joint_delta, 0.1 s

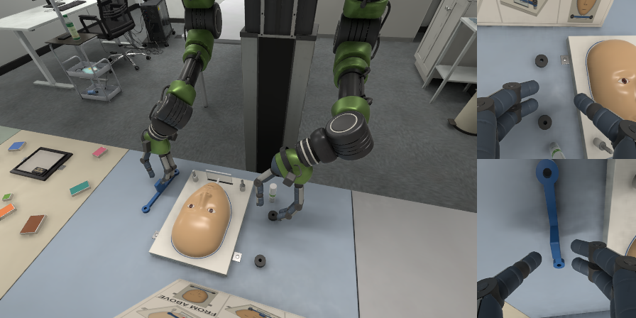R joints -5 -22 97 -46 -72 -56, 367 -284 868, 35 -5 -94, 14 99 0, 33, tips 0 -26 146, 12 25 147, -12 25 147. L joints -1 -16 100 58 -74 58, 433 91 941, 45 -27 -85, -21 -96 19, 40, tips 0 29 145, 12 -28 146, -12 -28 146. Torso joints 822. Base. Camera 736 121 1425, -65 -23 -72, -28 96 -5

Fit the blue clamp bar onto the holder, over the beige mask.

R512545447519476454501t500500500i500501500m500501500 L500500500501500499501t500500500i500500500m500501499 B500500500
